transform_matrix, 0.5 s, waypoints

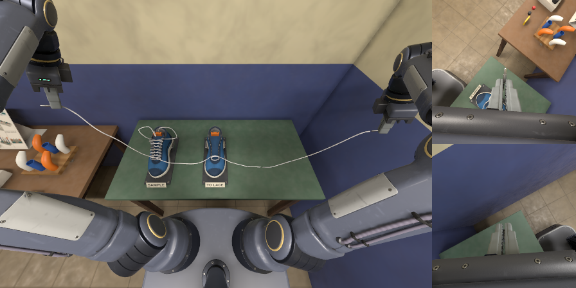R 370 -561 443, -13 -37 -92, -92 40 -3, 3. L 375 450 544, -14 44 -89, 84 53 14, 4. Base. Head 0 54. Camera 45 0 803, 59 0 -81, 0 -100 0
right matrix: -0.377 -0.916 -0.135 0.370 -0.839 0.399 -0.370 -0.561 0.393 -0.026 -0.919 0.443; gripper: 0.003
left matrix: -0.532 0.836 -0.135 0.375 0.723 0.532 0.442 0.450 0.441 0.138 -0.887 0.544; gripper: 0.004
base: 0.000 0.000 0.000
head: 0.000 0.942

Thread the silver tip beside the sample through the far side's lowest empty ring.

right matrix: -0.593 -0.800 -0.088 0.396 -0.794 0.600 -0.099 -0.525 0.132 0.011 -0.991 0.294; gripper: 0.000
left matrix: -0.830 0.552 -0.081 0.400 0.523 0.819 0.235 0.328 0.196 0.153 -0.969 0.506; gripper: 0.000
